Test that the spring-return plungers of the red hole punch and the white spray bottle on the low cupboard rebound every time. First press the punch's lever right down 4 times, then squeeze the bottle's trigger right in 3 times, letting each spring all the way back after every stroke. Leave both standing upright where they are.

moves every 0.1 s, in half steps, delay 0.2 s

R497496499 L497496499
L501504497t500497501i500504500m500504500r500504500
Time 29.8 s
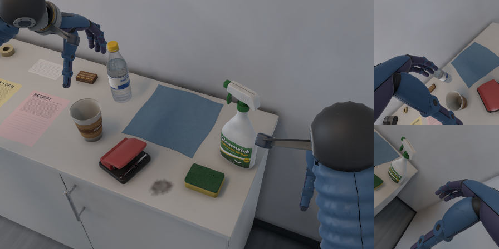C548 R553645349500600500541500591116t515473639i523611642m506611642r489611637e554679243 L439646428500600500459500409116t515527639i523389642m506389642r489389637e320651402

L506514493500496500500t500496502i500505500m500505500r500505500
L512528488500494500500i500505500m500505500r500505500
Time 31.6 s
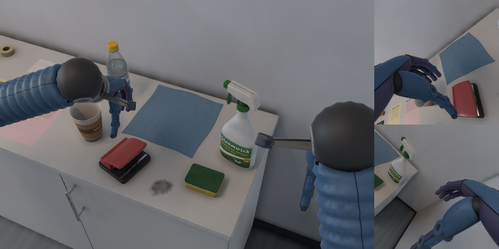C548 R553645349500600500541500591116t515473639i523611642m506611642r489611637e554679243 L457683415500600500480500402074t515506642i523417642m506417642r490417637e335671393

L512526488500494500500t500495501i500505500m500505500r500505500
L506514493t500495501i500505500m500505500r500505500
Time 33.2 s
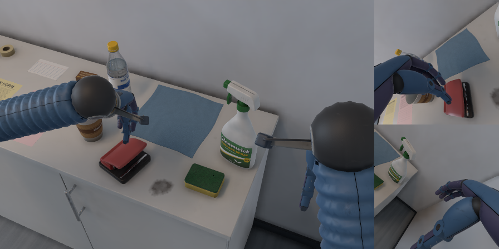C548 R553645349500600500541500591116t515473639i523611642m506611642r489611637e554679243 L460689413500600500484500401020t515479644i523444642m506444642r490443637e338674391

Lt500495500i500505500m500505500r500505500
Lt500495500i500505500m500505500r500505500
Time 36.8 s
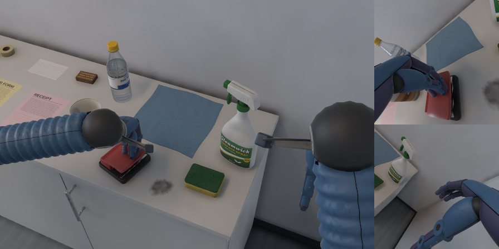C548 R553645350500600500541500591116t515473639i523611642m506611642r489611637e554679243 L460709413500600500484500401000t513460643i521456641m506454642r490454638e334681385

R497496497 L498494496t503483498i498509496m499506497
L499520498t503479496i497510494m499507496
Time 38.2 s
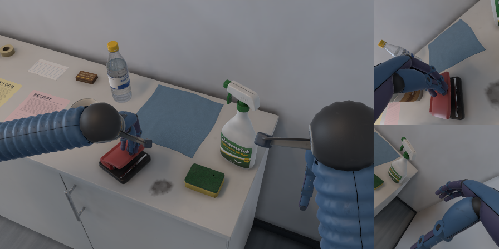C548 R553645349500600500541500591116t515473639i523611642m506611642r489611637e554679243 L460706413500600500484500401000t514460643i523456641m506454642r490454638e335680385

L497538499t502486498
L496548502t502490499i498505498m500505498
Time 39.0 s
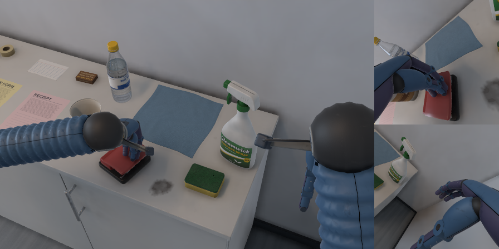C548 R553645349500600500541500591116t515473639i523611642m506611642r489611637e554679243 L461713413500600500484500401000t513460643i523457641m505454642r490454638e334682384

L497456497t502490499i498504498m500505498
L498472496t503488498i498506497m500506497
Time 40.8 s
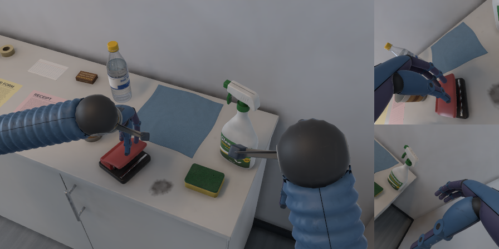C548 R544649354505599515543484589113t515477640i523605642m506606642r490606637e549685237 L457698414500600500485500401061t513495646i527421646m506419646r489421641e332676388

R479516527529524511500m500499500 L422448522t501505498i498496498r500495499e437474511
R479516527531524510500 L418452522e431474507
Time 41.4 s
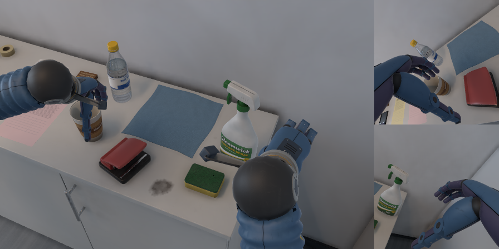C548 R537655365501589545567466566108t515480641i523603642m506603642r490604637e527704238 L435681420500600500484500401100t515516642i523402642m506401642r490401638e311668391

R477520528529526511500 L462480508
R477518528531526510500 L484488503
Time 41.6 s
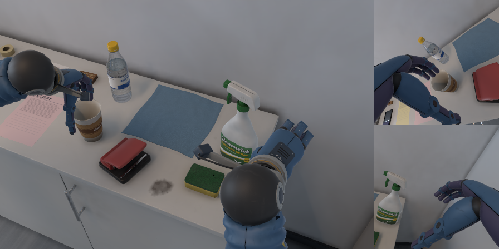C548 R535656368501584554574463556108t515480641i523603642m506603642r490603637e517710239 L427677423500600500484500401100t515516641i523402642m506401642r490401638e305665391

R480518529531524510500 L496496500
R479518527529524511500
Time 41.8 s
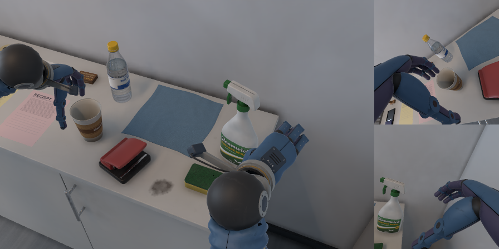C548 R533658372503578563580461545108t515480641i523603642m506603642r490603637e506715241 L424676423500600500484500401100t515516641i523402642m506401642r490401638e304664391

R479518527529526511500e402532516
R478520530529526511500e436520500 L499496498
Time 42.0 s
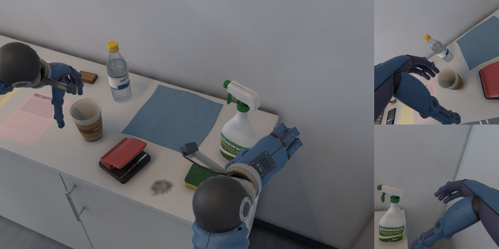C548 R531660376506571570585460533108t515480641i523603642m506603642r490603637e494720243 L424676424500600500484500401099t515516641i523402642m506401642r490401638e303664391

R478520530529524511500e464510492
R478518530531524510500e472506495
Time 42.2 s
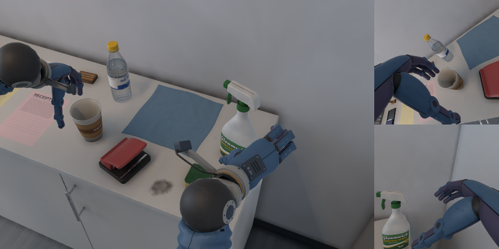C548 R529662379510564577590461521108t515480641i523603642m506603642r490603637e487722244 L424676424500600500484500401099t515516641i523402642m506401642r490401638e304665391

R480520529531524510500e474506501
R478520530529524511500e479506507
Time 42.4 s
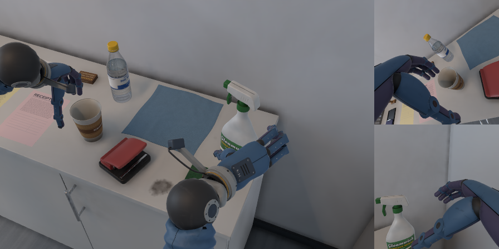C548 R527663382513558581592462512108t515480641i523603642m506603642r490603637e485723243 L424676424500600500484500401099t515516641i523402642m506401642r490401638e303664391

R478518530529524511500e485502516
R479518531529524511500e490500522
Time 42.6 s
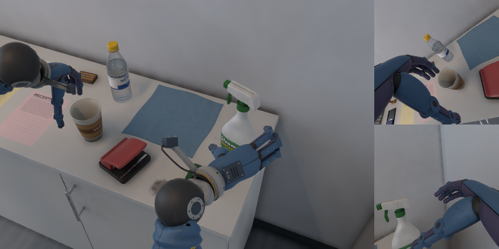C548 R525666386520547586594466497108t515480641i523603642m506603642r490603637e481724243 L424676424500600500484500401099t515516641i523402642m506401642r490401638e303664391

R479518531529524511500e498498525
R479518531530524513500e505496531
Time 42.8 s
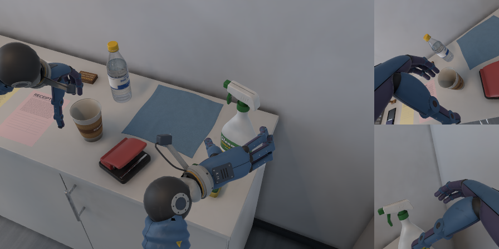C548 R523667390526539588595471485108t515480641i523603642m506603642r490603637e480724245 L424676424500600500484500401099t515516641i523402642m506401642r490401638e304664391

R479518531530524513500e512494536
R479518531529524511500e518490545
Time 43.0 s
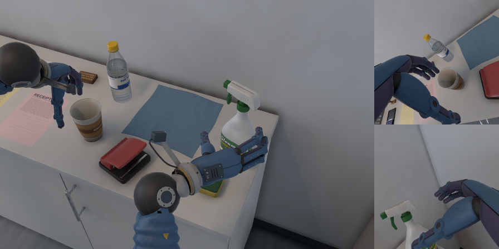C548 R521669393532531590594477474108t515480641i523603642m506603642r490603637e480723248 L424676424500600500484500401099t515516641i523402642m506401642r490401638e304664391

R479518531529524511500e520488550
R478516534530524513500e524484557
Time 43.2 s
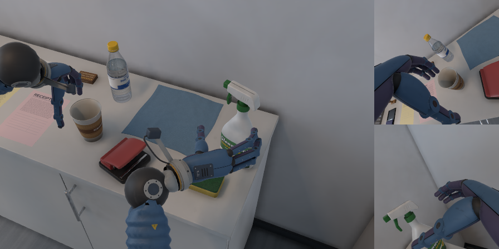C548 R519671397539522589592485464108t515480641i523603642m506603642r490603637e482722252 L424676424500600500484500401099t515516641i523402642m506401642r490401638e304664391

R478518534530524513500e520484563
R480518533529524511500e490488566
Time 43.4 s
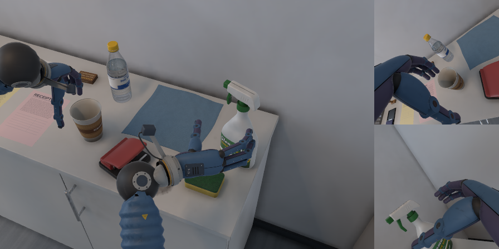C548 R517672400544516588590491457108t515480641i523603642m506603642r490603637e483722255 L424676424500600500484500401099t515516641i523402642m506401642r490401638e304664391

R483516530525522511500e463496559
R484510523519518509500
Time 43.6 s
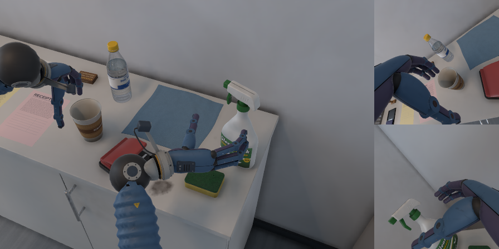C548 R515674404554507584584502446108t515480641i523603642m506603642r490603637e484720264 L424676424500600500484500401099t515516641i523402642m506401642r490401638e304665391

R491504513513510505500
R497500503505504502500
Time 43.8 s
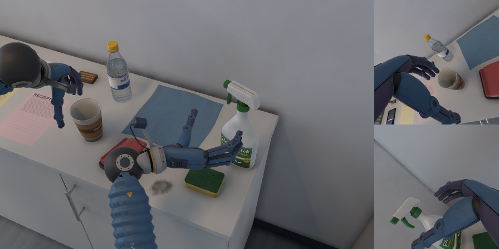C548 R514676407558503581581508442108t515480641i523603642m506603642r490603637e481720267 L424676424500600500484500401099t515516641i523402642m506401642r490401638e304664391

hold
hold
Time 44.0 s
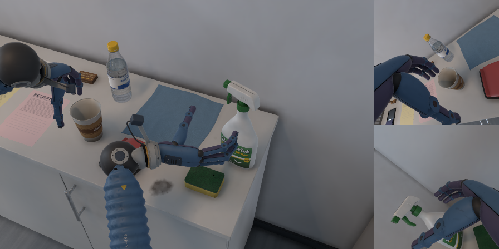C548 R512676408562499578578513439108t515480641i523603642m506603642r490603637e478720271 L423676424500600500484500401099t515516641i523402642m506401642r490401638e304664391

hold
hold
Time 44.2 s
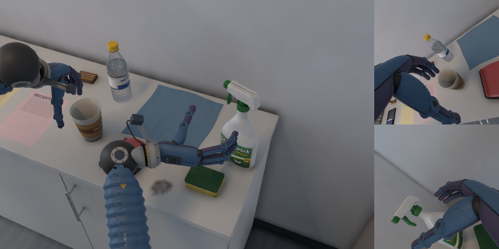C548 R512677408562500578578513438108t515480641i523603642m506603642r490603637e477720271 L424676424500600500484500401099t515516641i523402642m506401642r490401638e304665391

hold
R501496497 L503496497
R502494495
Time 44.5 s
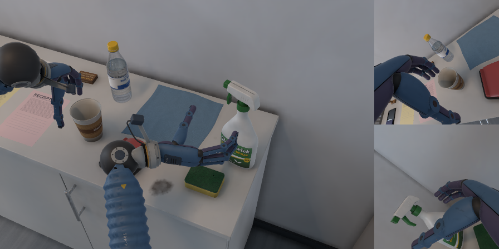C548 R512677408562500578578513438108t515480641i523603642m506603642r490603637e477720271 L424676424500600500484500401099t515516641i523402642m506401642r490401638e304664391

hold
hold
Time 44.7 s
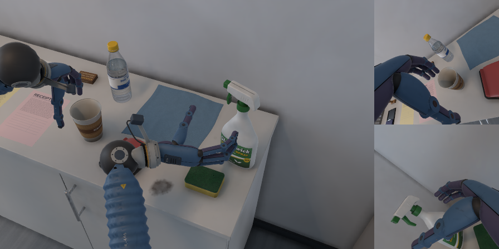C548 R512676408562500578578513438108t515480641i523603642m506603642r490603637e477720271 L424676424500600500484500401099t515516641i523402642m506401642r490401638e304665391

hold
R511498510r500499500 L501498497
R523498522t500504501i500497500m500498500
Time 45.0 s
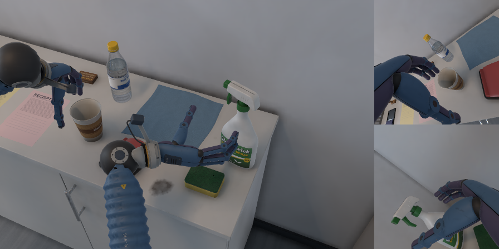C548 R513676408562500578578513438108t515480641i523603642m506603642r490603637e478720271 L424676423500600500484500401099t515516641i523402642m506401642r490401638e304665391

R534496535501498502500t500500499i500499500m500499500
R539498542t500502500i500498500m500499500e522484534
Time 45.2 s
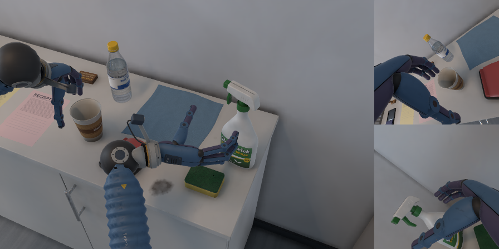C548 R514676410562500578578513438108t515480641i523603642m506603642r490603637e478719273 L424676423500600500484500401099t515516641i523402642m506401642r490401638e304665391

R540496545t500498499i500501500e524480539
R541498547
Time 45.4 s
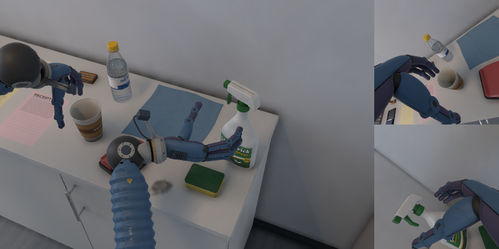C548 R517677413562500579578514439104t515483642i523602642m506602642r490603637e479718274 L424676424500600500484500401099t515516641i523402642m506401642r490401638e304665391

R539496548
R537496547
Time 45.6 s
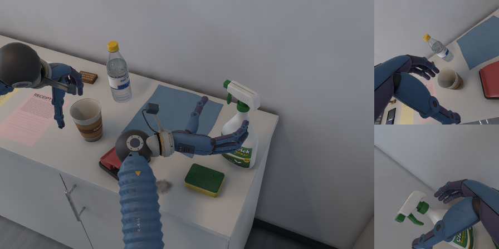C548 R522677419562500579578514439105t515482641i523602642m506602642r490603637e482715280 L424676424500600500484500401099t515516641i523402642m506401642r490401638e304665391

R528496538500498500500
R521494528
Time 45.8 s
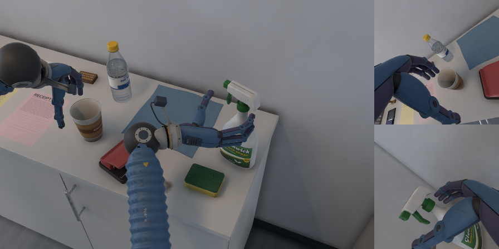C548 R526677425562500579578514439106t515481641i523602642m506602642r490603637e483713285 L424676424500600500484500401099t515516641i523402642m506401642r490401638e304665391

R512496512
hold
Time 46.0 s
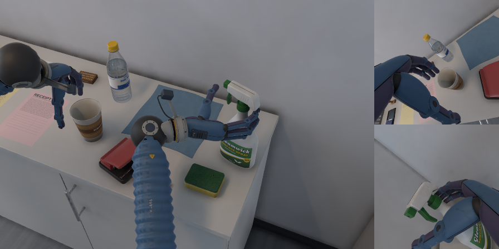C548 R528676429561500579578514440106t515481641i523602642m506602642r490603637e484712287 L424676424500600500484500401099t515516641i523402642m506401642r490401638e304665391

hold
hold
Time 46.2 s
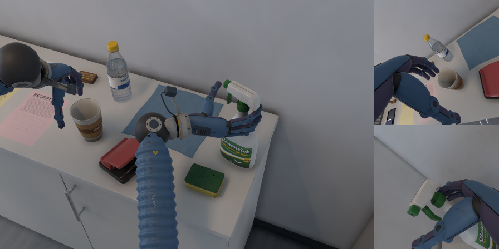C548 R529676430561500579578514440106t515481641i523602642m506602642r490603637e484712288 L424676423500600500484500401099t515516641i523402642m506401642r490401638e304665391

L501496497
Rt500504500i500497500m500496500r500496500
Rt500507502i500493500m500493500r500493500
Rt500508502i500490500m500491500r500491500
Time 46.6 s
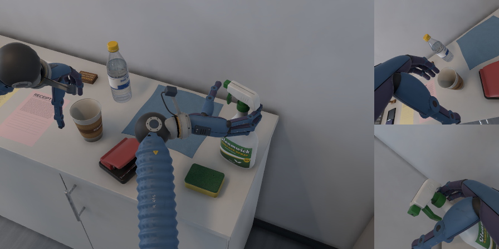C548 R529676430561500579578514440106t515481641i523602642m506602642r490602637e484712288 L424676423500600500484500401099t515516641i523402642m506401642r490401638e304665391

Rt500511500i500490500m500490500r500490500
Rt500508499i500490500m500490500r500490500
